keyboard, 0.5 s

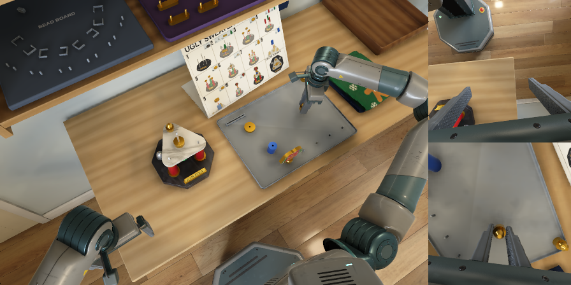R 330 1007 618, 0 100 0, 5 0 100, 27. L -231 812 88, 0 100 0, -84 0 -55, 128. Base. Camera 1054, -1 91 42, 100 1 0

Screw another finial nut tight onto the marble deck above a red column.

R> a96 r44 s50 q23 x27
